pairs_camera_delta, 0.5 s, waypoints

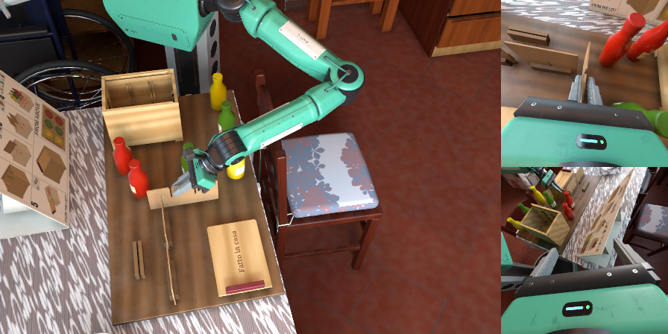R -718 -392 1423, 51 84 18, -74 53 -41, 110. L -202 60 1451, -72 53 45, -20 -78 59, 13. Base. Camera 1281, 2 -61 -79

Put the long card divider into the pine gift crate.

R: position x=+0 y=+0 z=+0 | L: position x=-2 y=-2 z=-5 rotation rx=+7.1 ry=+27.0 rz=-20.5 | base forward=+0 left=+0 turn_left=+0.0
